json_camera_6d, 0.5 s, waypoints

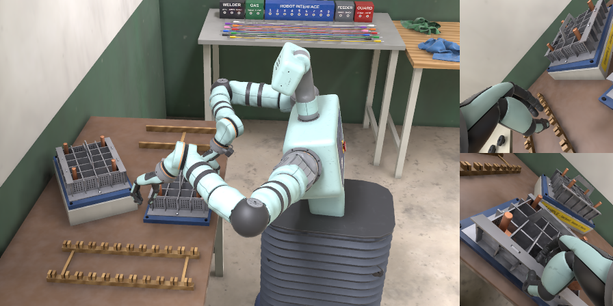R -72 91 1842, 14 90 41, -98 8 15, 8, tips 15 24 91, 15 52 92, 5 38 54. L -243 136 1575, -14 84 52, 99 16 1, 14, tips 12 -26 105, 17 -52 105, 3 -52 105. Base. Camera 1105, 0 -85 -52
{"right": {"position": [-0.072, 0.091, 1.842], "rotation": [-0.105, 0.424, -0.899, -0.984, 0.084, 0.154], "gripper": 0.008, "thumb": [0.015, 0.024, 0.091], "index": [0.015, 0.052, 0.092], "middle": [0.005, 0.038, 0.054]}, "left": {"position": [-0.243, 0.136, 1.575], "rotation": [0.076, -0.518, 0.852, 0.987, 0.162, 0.010], "gripper": 0.014, "thumb": [0.012, -0.026, 0.105], "index": [0.017, -0.052, 0.105], "middle": [0.003, -0.052, 0.105]}, "base": [0.000, 0.000, 0.000]}

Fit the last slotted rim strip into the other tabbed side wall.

{"right": {"position": [-0.073, 0.094, 1.843], "rotation": [-0.095, 0.419, -0.903, -0.994, 0.015, 0.112], "gripper": 0.000, "thumb": [0.015, 0.027, 0.089], "index": [0.015, 0.048, 0.090], "middle": [0.005, 0.038, 0.054]}, "left": {"position": [-0.243, 0.136, 1.575], "rotation": [0.076, -0.518, 0.852, 0.987, 0.162, 0.010], "gripper": 0.014, "thumb": [0.012, -0.026, 0.105], "index": [0.017, -0.052, 0.105], "middle": [0.003, -0.052, 0.105]}, "base": [0.000, 0.000, 0.000]}
